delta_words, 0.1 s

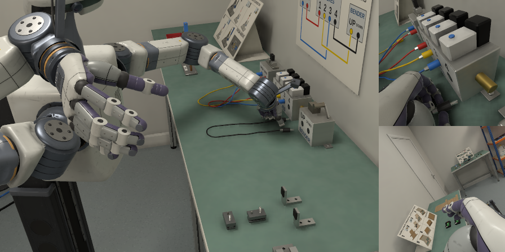R -67 231 451, 92 35 -18, -17 -7 -98, 96, tips 15 -12 123, 21 106 124, 4 106 125, -13 107 122, -28 104 102. L 267 738 1257, 36 93 1, 3 0 -100, 4, tips 18 -32 106, 19 -59 108, 6 -43 74, -10 -40 66, -21 -39 59. Base. Camera 734, -4 50 86, 100 7 0

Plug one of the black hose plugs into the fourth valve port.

R right 1 L right 0 tipaway 0 close 4t501486492i502513491m500500498r500499497l500500498 B500500500
